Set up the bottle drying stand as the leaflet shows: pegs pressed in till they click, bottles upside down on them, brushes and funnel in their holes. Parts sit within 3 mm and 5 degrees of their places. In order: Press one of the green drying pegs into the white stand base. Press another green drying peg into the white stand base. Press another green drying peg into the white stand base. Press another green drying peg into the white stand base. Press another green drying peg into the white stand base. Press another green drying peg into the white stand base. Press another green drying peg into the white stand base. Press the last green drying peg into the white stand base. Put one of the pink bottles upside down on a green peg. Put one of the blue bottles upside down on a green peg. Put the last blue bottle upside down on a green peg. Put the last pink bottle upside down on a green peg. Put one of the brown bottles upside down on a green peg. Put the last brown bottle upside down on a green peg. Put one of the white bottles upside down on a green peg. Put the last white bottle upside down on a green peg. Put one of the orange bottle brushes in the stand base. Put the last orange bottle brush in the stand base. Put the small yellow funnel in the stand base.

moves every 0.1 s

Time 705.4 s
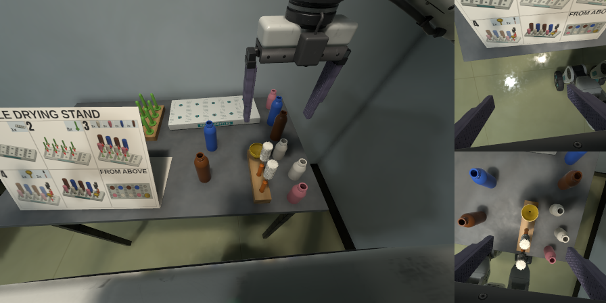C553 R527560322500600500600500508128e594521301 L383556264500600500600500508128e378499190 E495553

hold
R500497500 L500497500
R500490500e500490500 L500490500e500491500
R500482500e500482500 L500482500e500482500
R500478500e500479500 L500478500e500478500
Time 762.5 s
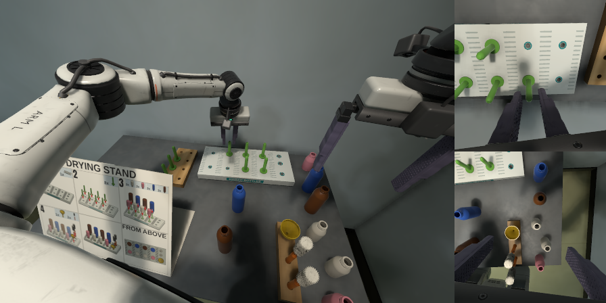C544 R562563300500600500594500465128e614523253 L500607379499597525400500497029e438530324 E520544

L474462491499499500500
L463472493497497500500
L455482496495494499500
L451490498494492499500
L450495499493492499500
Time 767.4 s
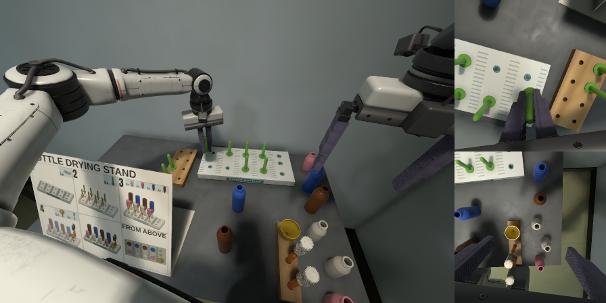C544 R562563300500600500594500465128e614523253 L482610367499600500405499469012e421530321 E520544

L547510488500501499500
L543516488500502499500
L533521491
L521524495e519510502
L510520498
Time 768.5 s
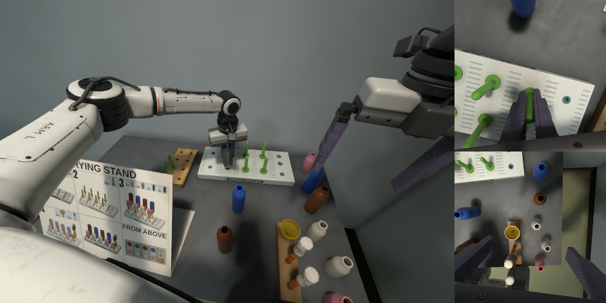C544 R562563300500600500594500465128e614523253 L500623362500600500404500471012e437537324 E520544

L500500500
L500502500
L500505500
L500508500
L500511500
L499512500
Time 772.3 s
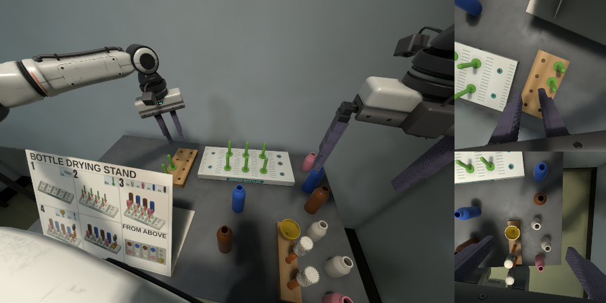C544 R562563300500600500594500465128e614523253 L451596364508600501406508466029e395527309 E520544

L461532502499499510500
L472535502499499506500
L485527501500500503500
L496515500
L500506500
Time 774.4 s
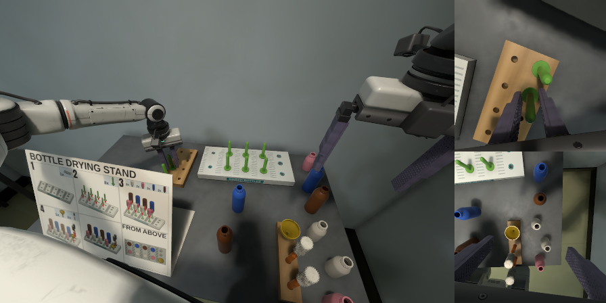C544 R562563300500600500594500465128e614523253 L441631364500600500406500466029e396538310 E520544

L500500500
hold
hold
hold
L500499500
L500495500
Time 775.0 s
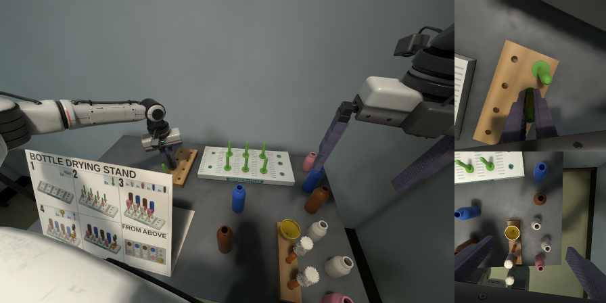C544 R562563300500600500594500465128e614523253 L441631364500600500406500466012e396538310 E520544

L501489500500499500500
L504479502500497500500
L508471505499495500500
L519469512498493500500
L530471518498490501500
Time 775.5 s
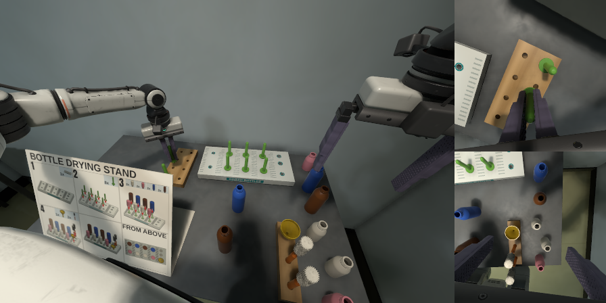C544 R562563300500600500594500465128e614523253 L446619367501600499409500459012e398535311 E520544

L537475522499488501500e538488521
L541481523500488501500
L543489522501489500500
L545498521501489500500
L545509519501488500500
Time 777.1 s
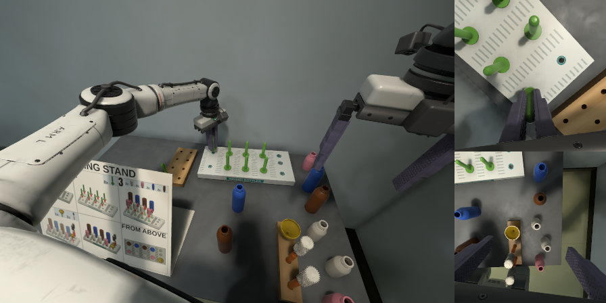C544 R562562300500600500594500465128e614523253 L483623385500600500431500427012e441541324 E520544

L499505500
L500508500
L500511500
L500512500e505503500
L499513500
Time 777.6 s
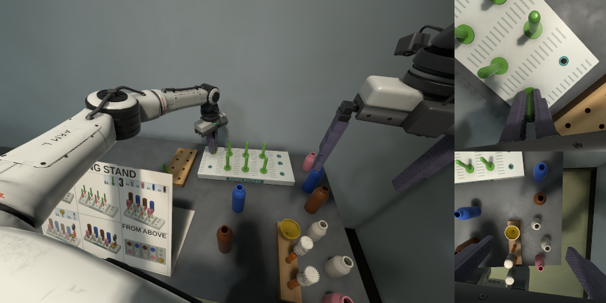C544 R562563300500600500594500465128e614524253 L483628385500600500431500427012e442543324 E520544

L499514500
L499513500
L499509500499500500500
L499504500
L499500500
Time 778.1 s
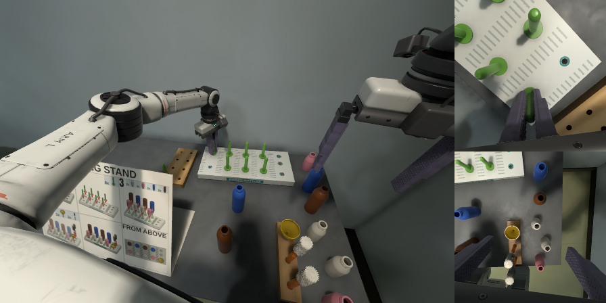C544 R562563300500600500594500465128e614523254 L483629385500600500431500427012e443544324 E520544

L499499500
hold
hold
L500498500500500500517
hold
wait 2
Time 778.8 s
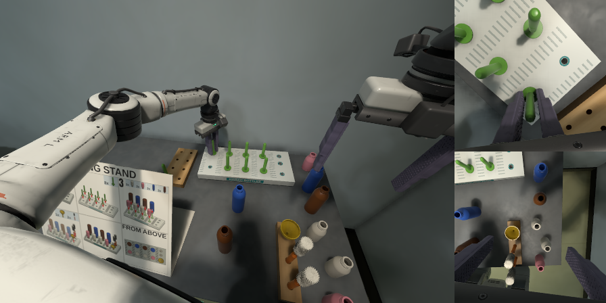C544 R562563300500600500594500465128e614523253 L483628385500600500431500427029e443544324 E520544

L500500500
hold
L500497500
L500489500
L500477500
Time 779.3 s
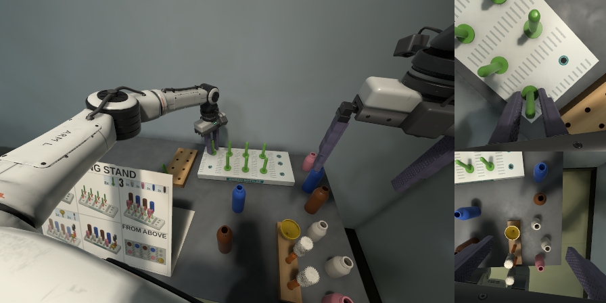C544 R562563300500600500594500465128e614523253 L483626385500600500431500427029e442542324 E520544

L500466500
L499456499501503497500
L496450498502509492500e467474498
L486452495501513490500e457476493
L474460489499514491500
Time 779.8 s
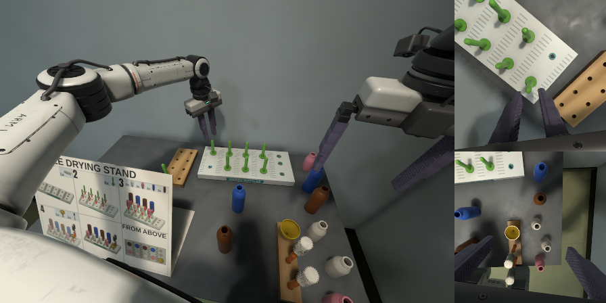C544 R562563300500600500594500465128e614523253 L480603384510600502424509436029e428531323 E520544

L463472483497515494500
L455485478495515497500
L452495473492514499500
L451502471489514502500
L453508470488512504500e481501490
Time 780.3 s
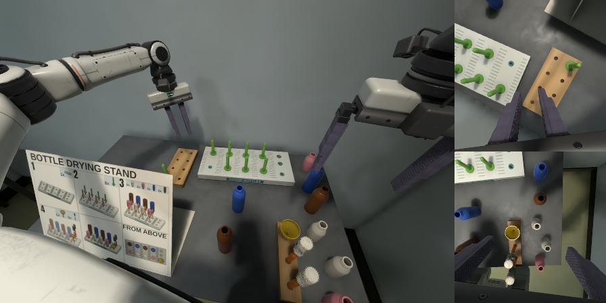C544 R562563300500600500594500465128e614524253 L456595371513598488410507458029e407530316 E520544

L455513468490508504500e477503488
L461520470494505502500e472507484
L469527474497502501500
L481526481
L493519491
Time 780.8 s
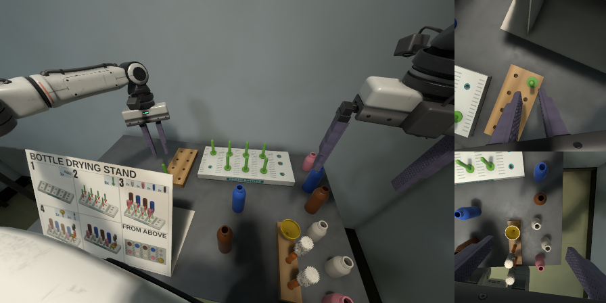C544 R562563300500600500594500465128e614523253 L438606357509597477406500465029e393533308 E520544

L499511497
hold
hold
hold
L501505499
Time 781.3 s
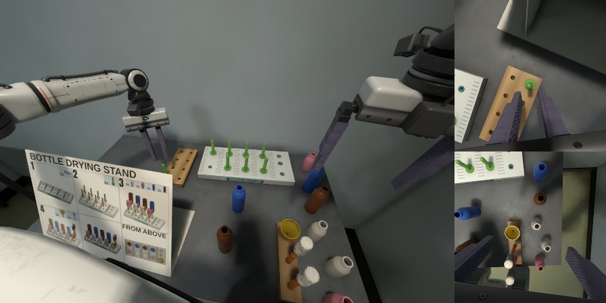C544 R562563300500600500594500465128e614523253 L437608356508597477406500465029e393534308 E520544

L502513497
L502527494
L503537491
L503539491
L503533493e501508500
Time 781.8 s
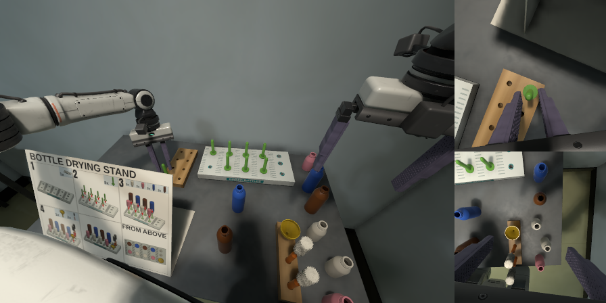C544 R562563300500600500594500465128e614523253 L439624352508597477406500465029e393539307 E520544

L503522495e501503500
L502511497
hold
L500501500
L500500500500500500471
hold
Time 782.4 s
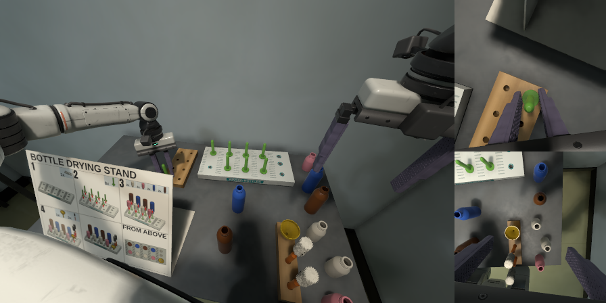C544 R562563300500600500594500465128e614524253 L439631351508597477406500465029e393541308 E520544

hold
hold
hold
hold
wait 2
R500501499 L500499500
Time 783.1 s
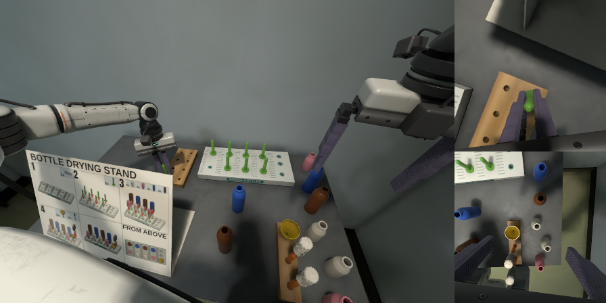C544 R562563300500600500594500465128e614524253 L439631351508597477406500465012e393541308 E520544

R500506495 L500495500
R501512490e507498490 L500490500
R502520483e512493481 L503482501
R503527476499500501460e515500478 L507475502500499500500
R503532471496501502460e515511480 L519471506
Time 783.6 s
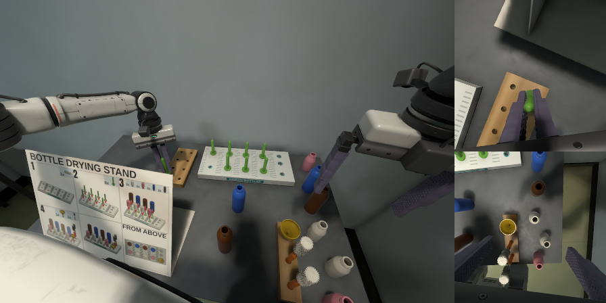C544 R563574291499600499594500465128e619523246 L442621351509597478407500464012e393538307 E520544

R503533470494501502460 L532473509500499500500
R503533470493501503500 L540479511499498500500
R503532470493502503500 L543484512500498500500
R503532470492502503461 L544490512500498500500e535496519
R503532470492501503500 L545496513500498500500e537498518
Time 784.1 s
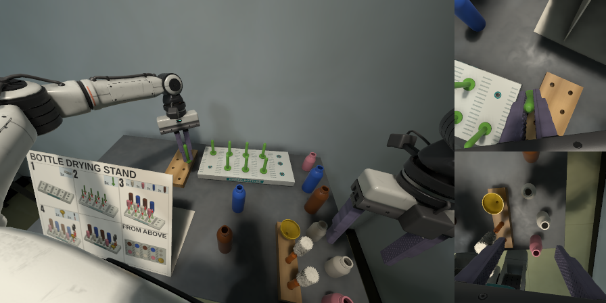C544 R565592274494599486593500463088e625533237 L465611358509597477408499462012e407535317 E520544

R503533471493501503500 L545506513e539502516
R502533472494501503500 L541514512501498500500
R501534475495501502500 L530519509
R500532481496501501500 L518522505
R499522488 L508518503501499499500
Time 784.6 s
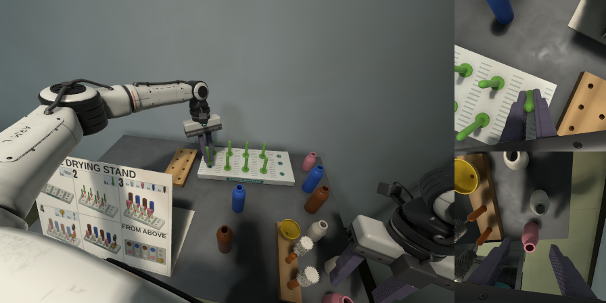C544 R565610261490597476592500461068e628541228 L481620362509597477409499459012e426539323 E520544

R499512495 L502512502
R500505499 L500506500
hold
hold
R500500500
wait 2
L500501500
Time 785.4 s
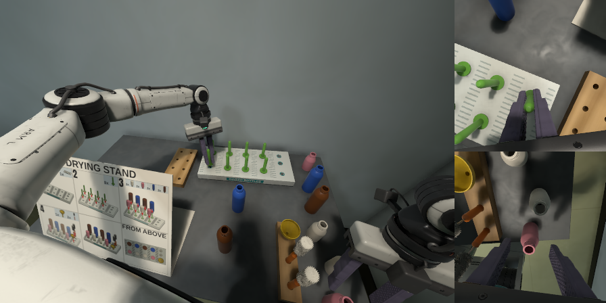C544 R565612260490597476592500461068e628543227 L482622363510597478409500459012e426541323 E520544

L500505500
L500509500
L500511500
L500512500
L500513500
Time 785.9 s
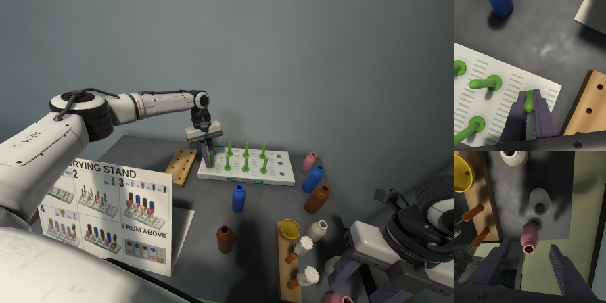C544 R565612260490597476592500461068e628543227 L482627363510597478409500459012e427543323 E520544

L500514500
L500513500
L500509500
R500500501 L500503500
L500499500
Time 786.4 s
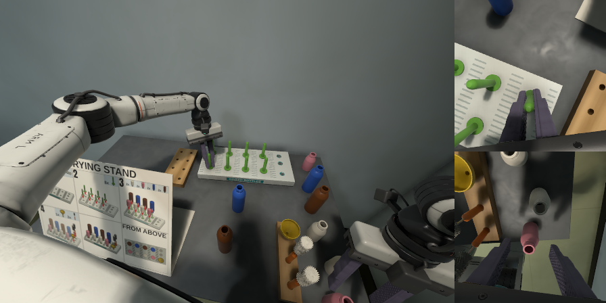C544 R565612260490597476592500461068e628543227 L482628363510597478409500459012e427544323 E520544

L500498500
hold
L500498500
hold
R500501499
R500505498
R499512497e500500500
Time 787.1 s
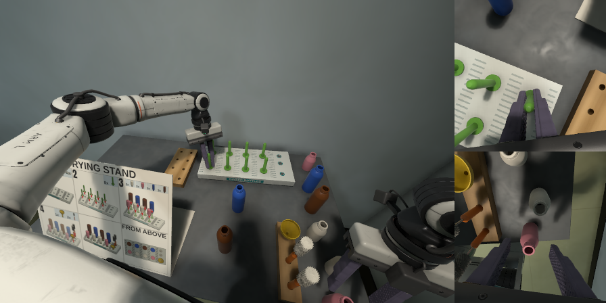C544 R565613260490597476592500461068e628543226 L482628362510597478409500459012e427544322 E520544

R497524494e499506500
R496534492
R496534491
R497528492
R498519495
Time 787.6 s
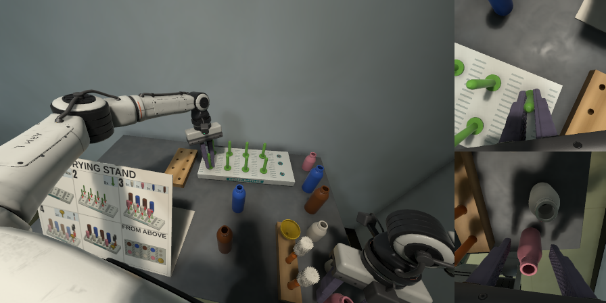C544 R563630256490597476592500461068e628549226 L482628362510597478409500459012e427544322 E520544

R499510498
hold
R500501499
R500500499500500500460 L500498500500500500517
R500500499500500500460
R500500500500500500460
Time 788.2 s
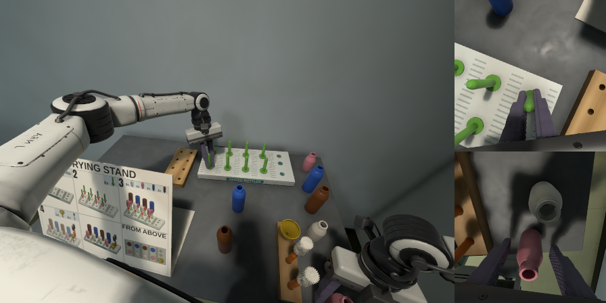C544 R563631256490597476592500461068e627550226 L482628362510597478409500459012e427544322 E520544

hold
R500500500500500500460
R500500500500500500461
R500499500 L499500500
R500495500 L499494501
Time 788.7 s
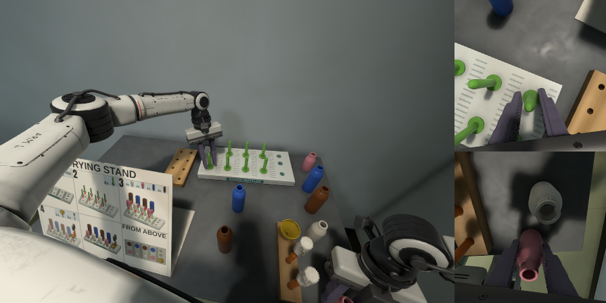C544 R563631256490597476592500461039e627550226 L482627363510597478409500459029e427544322 E520544

R500489500500500501500 L498485503e501489502
R499479503502500505500 L497473506
R497470507504500509500 L497464508499499500500
R495466511505500513500 L499457507495496497500
R494465517505500515500 L502452505491493494500
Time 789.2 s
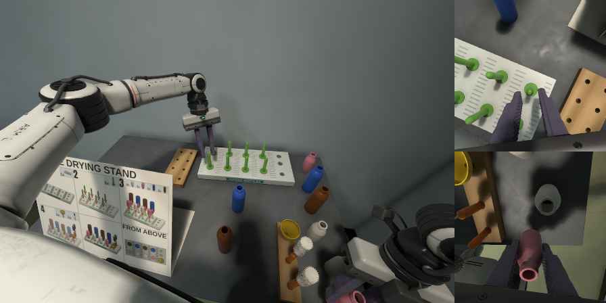C544 R562619259478596481591514461039e630545219 L481612366513596475410501456029e427537323 E520544

R494464520505501516500 L506452502489491492500
R495464522505501517500 L512452499488489491500
R494465523506500517500 L517454494488489491500e510489501
R494465524506500516500 L521456490489490490500e505488501
R495464524506501516500e501495496 L524458487489490490500e499492500
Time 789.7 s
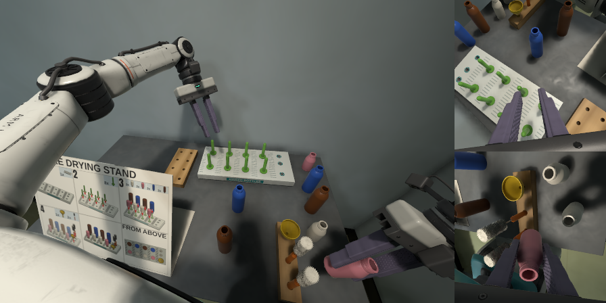C544 R559600269452587490583542464039e631542212 L487587365532586462420504441029e431531323 E520544

R494464524506501516500e500494498 L527460484488490490533e495496498
R494464525506501516500e500497501 L529462480488490489500e489498499
R494465525506500517500e500502505 L530465479489490489500e482501497
R495464526506500517500e499502507 L531465477489491488500e481502496
R495464525506501516500 L531466476489491488500
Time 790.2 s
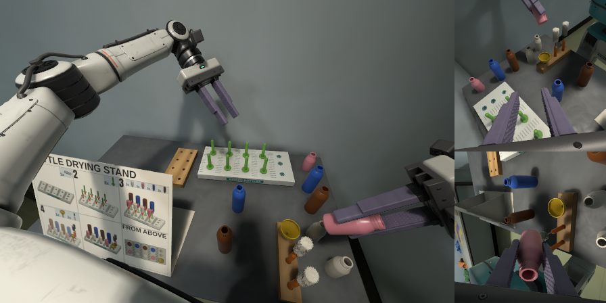C544 R556578285425566501563572470039e631541214 L504564353559566453435504425050e424530322 E520544

R495464525506501516500 L530467475489491488500
R496463525506501516500 L529468474489491487500
R496463526506501516500 L529469474489492487500e482517495
R496464525506501516500e498504509 L529470474489492487500e487523496
R496464525506501516500 L528470475489492487500e489527495
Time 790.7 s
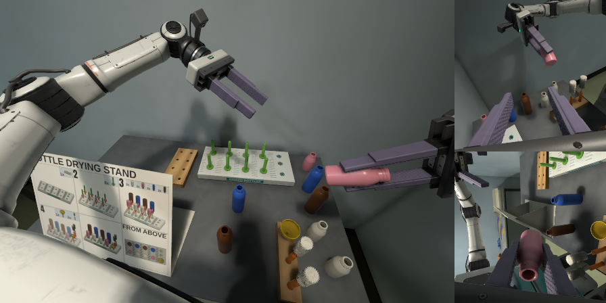C544 R553558299409540508537590479039e630543220 L521546339579541454449501414062e415537320 E520544

R497463525506501516500 L527470475490492486500e491526495
R497463525506500517500 L527471475490493486500e494525495
R497463525506501517500 L527473476489493486500e500528496
R498465524506501516500 L527478479489494487500e506529497
R499466521506501515500 L526484483491495488500
